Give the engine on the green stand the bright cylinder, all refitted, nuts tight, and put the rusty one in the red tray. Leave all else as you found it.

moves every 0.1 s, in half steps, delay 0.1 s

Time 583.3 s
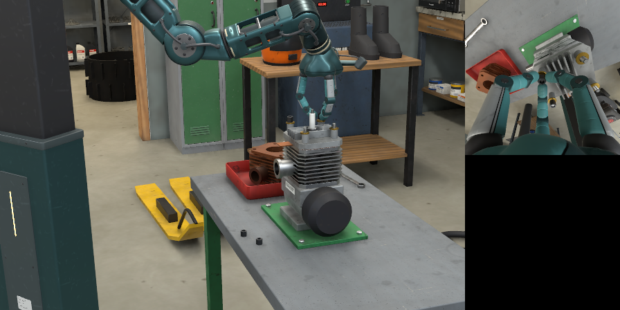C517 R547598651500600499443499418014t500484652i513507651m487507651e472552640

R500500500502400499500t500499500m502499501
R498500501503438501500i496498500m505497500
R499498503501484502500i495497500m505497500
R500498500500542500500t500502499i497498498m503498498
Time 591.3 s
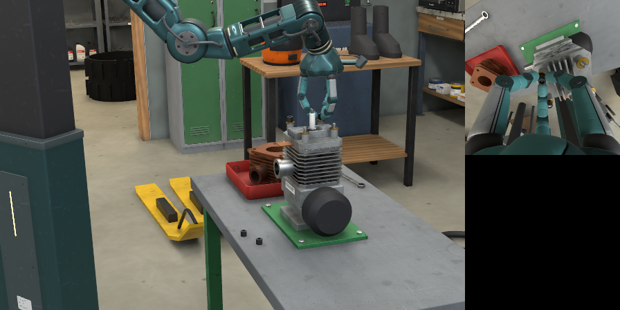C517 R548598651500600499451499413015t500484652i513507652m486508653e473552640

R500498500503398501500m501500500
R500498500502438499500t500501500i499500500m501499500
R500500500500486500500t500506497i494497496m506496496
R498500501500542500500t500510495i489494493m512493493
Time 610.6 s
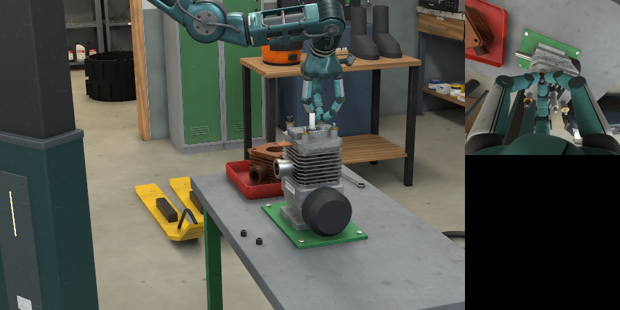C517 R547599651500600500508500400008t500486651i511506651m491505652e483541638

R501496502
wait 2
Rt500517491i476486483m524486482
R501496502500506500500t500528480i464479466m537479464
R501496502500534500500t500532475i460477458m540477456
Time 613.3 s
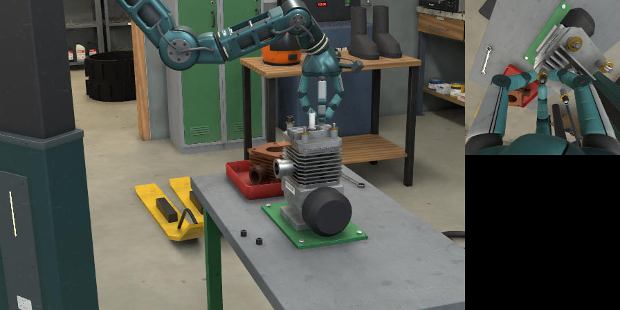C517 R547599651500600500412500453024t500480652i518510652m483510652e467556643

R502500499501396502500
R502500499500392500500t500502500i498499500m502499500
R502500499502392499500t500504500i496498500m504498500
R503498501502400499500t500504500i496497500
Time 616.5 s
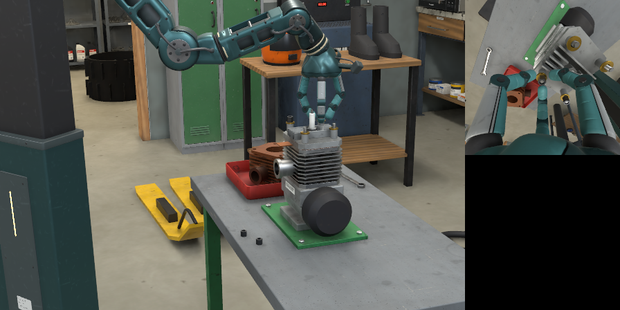C517 R547599651500600500409500459026t500479652i519511652m482511652e467556643

R497480502
R488460503498498501500
R460454498497492499500
R431460489495488499500
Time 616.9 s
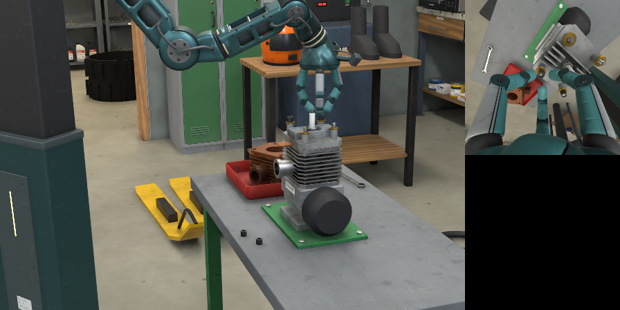C517 R545593651500600499409500458026t500479652i519511652m482511652e467556643

R417480470496486500500
R412504449498484501500t500501500i499499500m501499500
R415528441501486502500t500504498i496497498m505497498
R420546443501486502500t500501500i499500500m501500500
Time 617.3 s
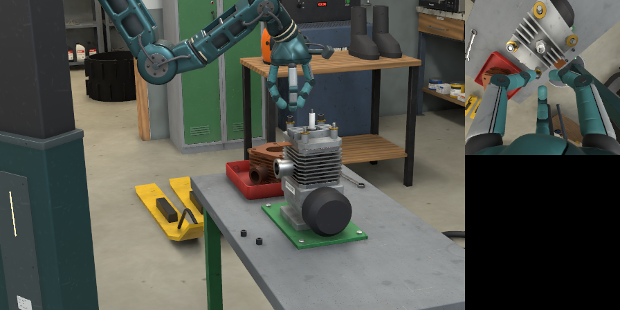C517 R527591644502600497414500449025t500479652i518510652m482510652e455563641

R427560447501486502500t500504499i495497498m505497498
R432570454503486501500t500509496i489493494m512493494
R439578459502486499500t500501500i499499500m501499500
R446584462502486499500t500495502i506503503m494503503
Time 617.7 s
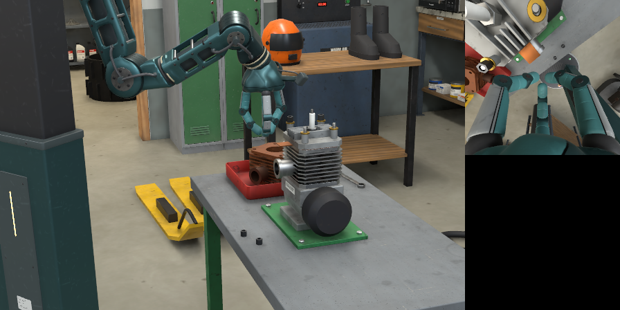C517 R512605633502600499420501440007t500487649i510506648m491505648e438570637

R457592467503488501500
R468598473503488501500
R476602479501488502500
R484604484501490502500
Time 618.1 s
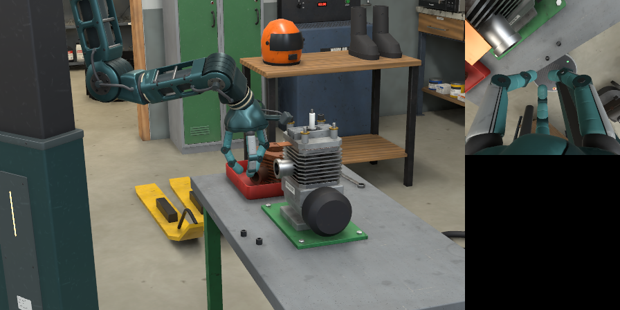C517 R503625626502600501426502432023t500480652i517510652m483510652e428572638

R488602488498490501500
R491596493498490501500
R494576497498492501500
R496554500498494501500
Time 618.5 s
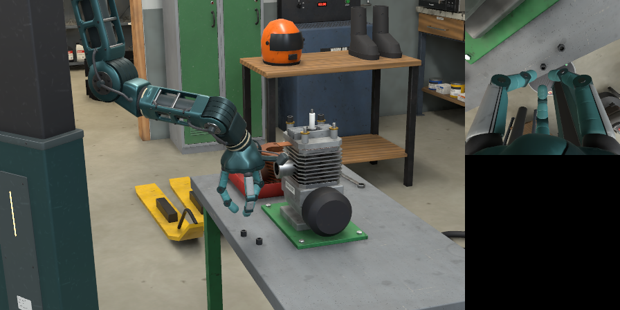C517 R500647624500600501432501427024t500480652i518510652m483510652e430572636

R498528501
R498508501500498500500
hold
hold
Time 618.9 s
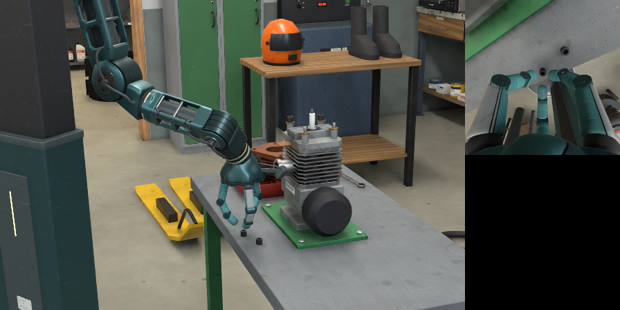C517 R500653624500600500434500425024t500480652i518510652m483510652e432571635

R502512499
R502526499500502500500
R503528501
R503526501
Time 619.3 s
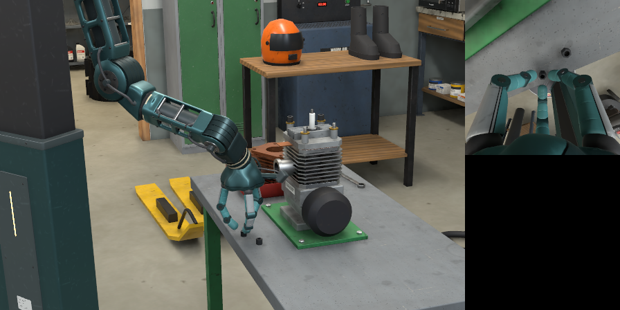C517 R500656624500600500433500426024t500480652i518510652m483510652e433571635

R500516500
hold
hold
Rt500502500i499499500m502499500
Rt500504500i497498500m504498500
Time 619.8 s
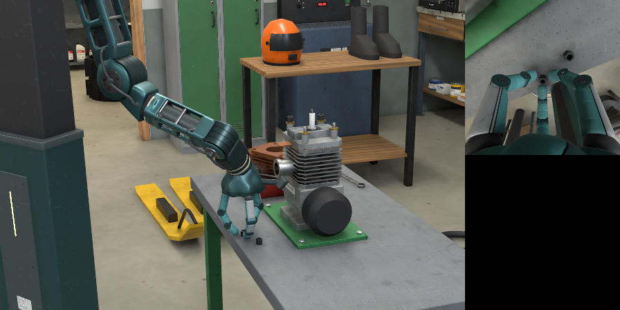C517 R500659624500600500433500426024t500480652i518510652m483510652e435570634

Rt500504500
Rt500504500i497498500m504498500
Rt500504500i496498500m504498500
Rt500504500m504498500
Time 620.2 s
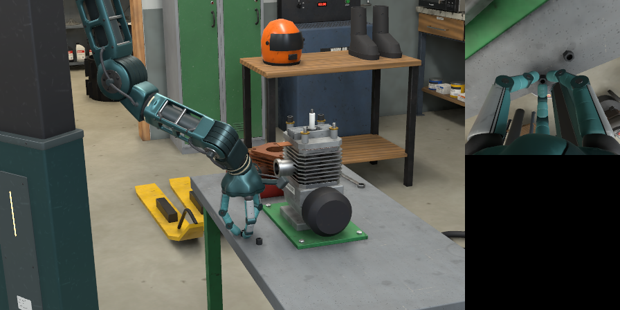C517 R500659624500600500433500426015t500485652i514508652m487507652e435570634

Rt500504500i496498500m504497500
Rt500501500i499499500m502499499
Rt500504497i494496496m507496495
Rt500509495i488493493m512493492
Rt500511494i486492491m515492491
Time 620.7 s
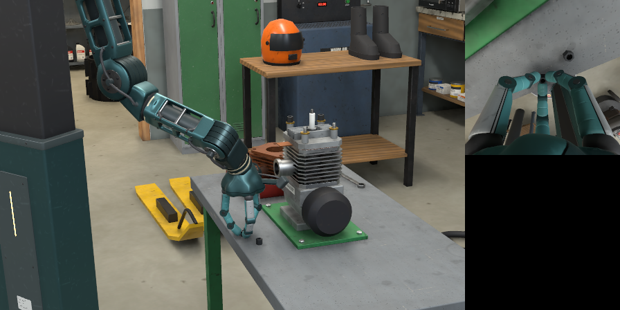C517 R500659624500600500433500426010t500487652i512507652m489506652e435570634

hold
hold
R500484500
R500466500
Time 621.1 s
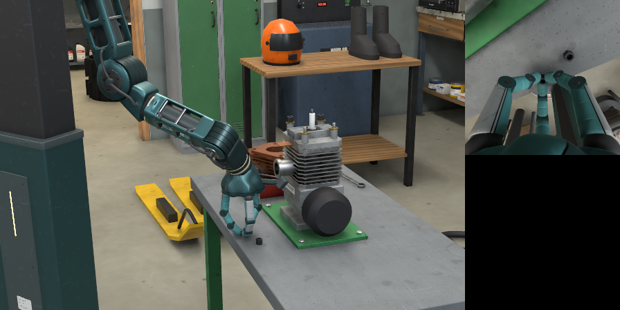C517 R500659624500600500433500426008t500488652i511506651m490506652e435570634

R502450496503498501500
R506436494503494501500
R513416495505492501500
R519402496506490503500
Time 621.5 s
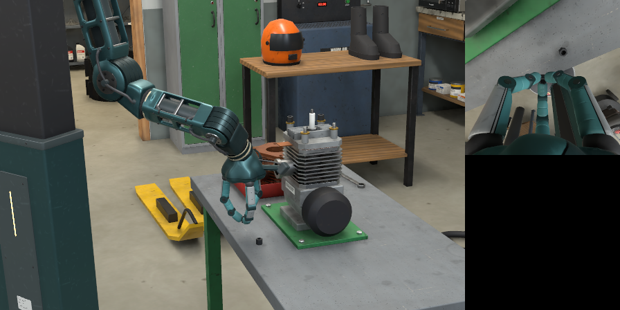C517 R501648623500600501434501424008t500488652i511506651m490506652e432571635

R524396498504488502500
R528398500504486502500
R535400505502484503500
R545402509502484503500
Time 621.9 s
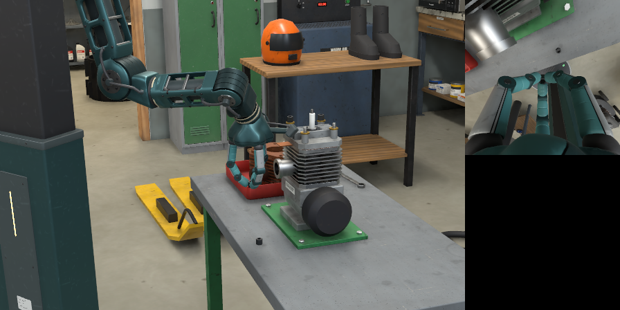C517 R506626623499600505442503419008t500488652i511506651m490506652e436570633

R554406513502484503500
R561414513500482504500
R569420515499482503500
R576426518498482501500
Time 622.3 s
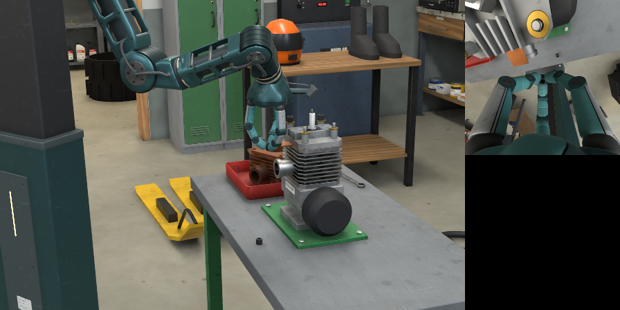C517 R517605625495600505453502412008t500488652i511506651m490506652e451564629

R583438519499480498500
R590452519498478497500
R595472521497476495500
R594492522499476494500
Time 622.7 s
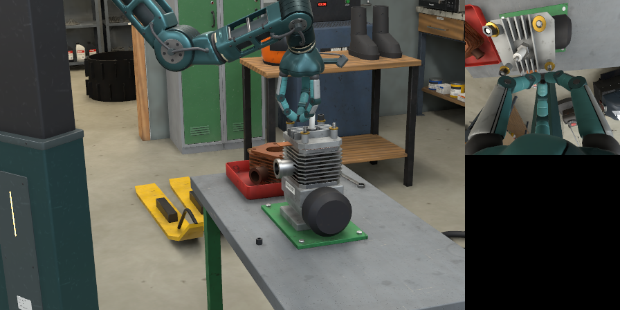C517 R535592629495600503467501406008t500488652i511506651m490506652e471552628

R576506518499480494500
R552512514498484492500
R526510505
hold
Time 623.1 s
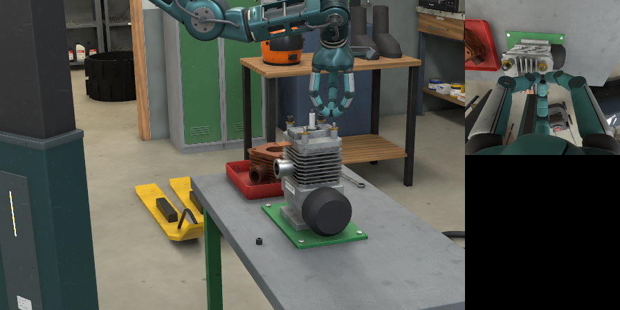C517 R552592633499600500482500402008t500488652i511506651m490506652e485537628

hold
hold
R497510499
R497518502
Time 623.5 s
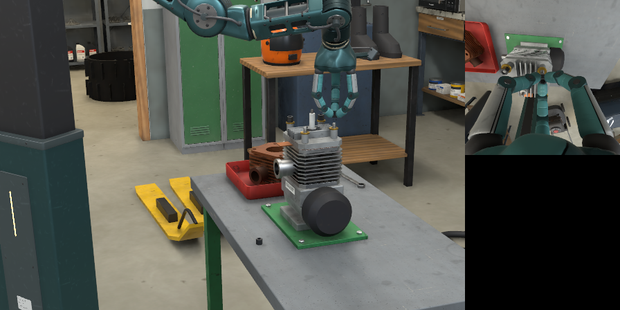C517 R553592633500600500482500402008t500488652i511506651m490506652e485536628

R498520501
R498516501
R500512500
R500512500
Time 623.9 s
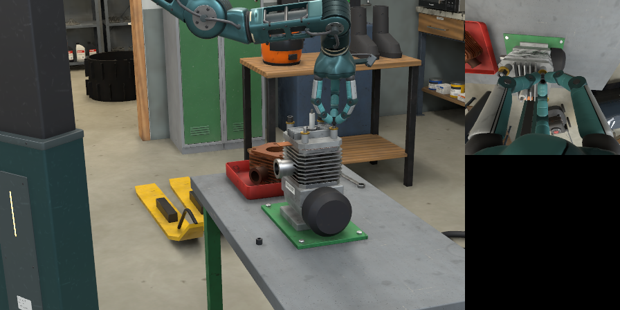C517 R553596633500600500482500402008t500488652i511506651m490506652e485537629

R500506500
Rm513492492
hold
hold
R500502500498546501500
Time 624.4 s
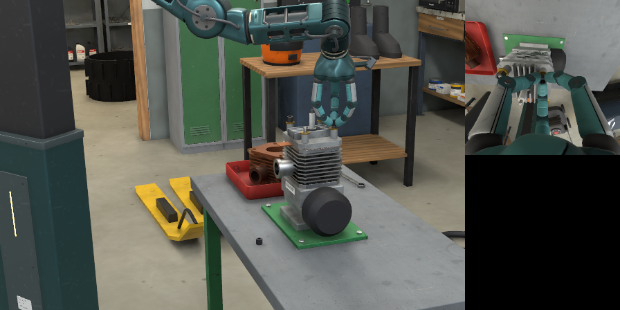C517 R553597633500600500482500402008t500488652i511506651m490506652e485537629

R500502500498592501500
R498502501500608500500i488492493m513491492
R498502501500608500500t500508496i491494495m510493495
R500502500500610500500t500503499i497498499m503498499
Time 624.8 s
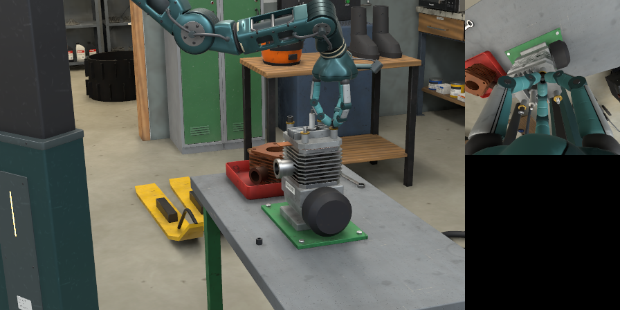C517 R553597633499600500434499425008t500488652i511506651m490506652e477547632

R500502500499594498500t500499500i500500499m499500500
R500502500499518498500t500499500i501501500m499501500
R499502498500436500500t500498499m499501499
R501500497500398500500t500498500i502501500m498501500
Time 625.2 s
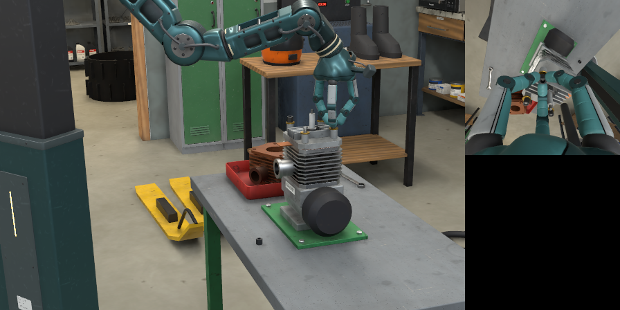C517 R553597634500600500405500468011t500486652i513507652m489506652e472552635

R502500499500392500500i502501501m502499501
R502498499502392499500t500504499i496498498m505497498
R502498499502400499500t500509496i490494495m511494494
R502498499502438499500t500511495i486492492m514492491
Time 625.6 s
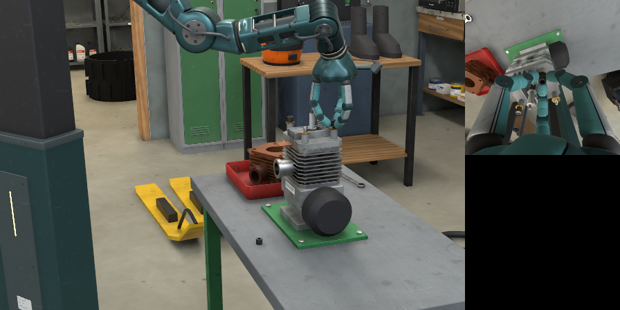C517 R552598633499600500456499410013t500485652i513508652m489506653e480543630

R503498501500484500500
R502498499499542498500t500507497i491495495m511494494
R500498500499588498500t500508496i490494494m512493492
R500498500499606498500t500509496i489494494m513492492
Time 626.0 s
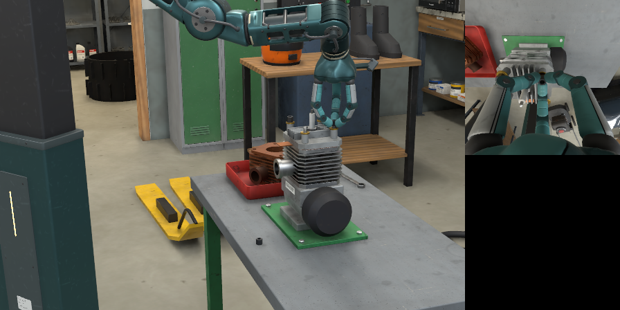C517 R553598633499600500469500405008t500487651i511506651m490506652e482540629

R500498500500610500500t500507496i492495495m510494494
R500498500500610500500t500502499i497498499m503498499
R500498500499594498500t500499500i501500500m499500500
R500498500499516498500t500499500m499501500
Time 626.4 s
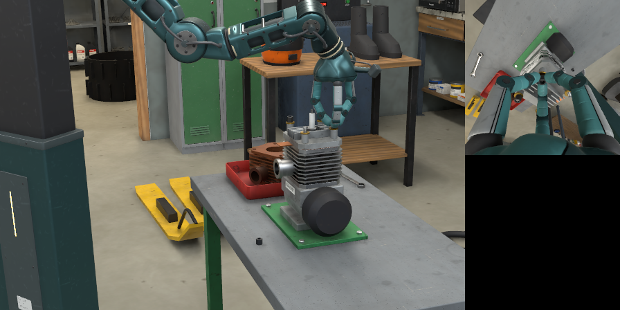C517 R553598633499600500409499458009t500487651i511506651m490506652e473551634

R500500500500436500500t500498500i501501500m499501500
R501500497500398500500
R502500499500390500500t500498501i500500501m502499500
R502500499501390502500i498499501m500500501
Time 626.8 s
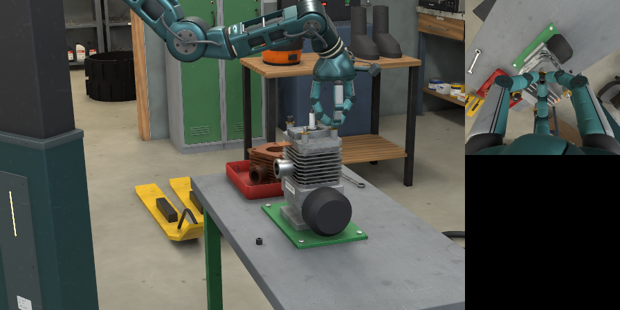C517 R553598633500600499423499436014t500484652i513507651m488507652e475549633

R501500502503398501500
R499498503502438499500i496498500m500500499
R498498501500486500500i496498500m500500499
R500500500500542500500t500501500i499499500m503498499
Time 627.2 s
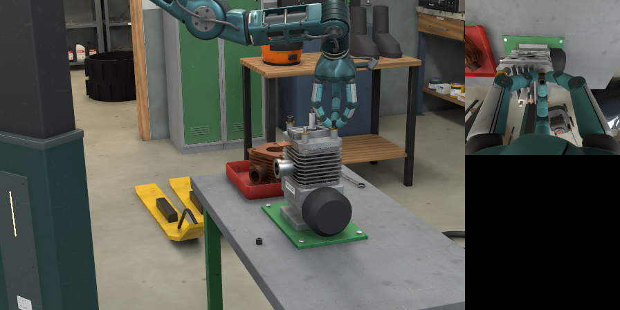C517 R553598633500600500481500402014t500483653i511507653m487507653e484537629

R498500501500586500500t500506498i494496496m508495497
R497500502500604500500t500510496i489493493m514492493
R498500504500608500500t500511495i486492491m515491491
R499500503500610500500t500507497i491495494m510494494
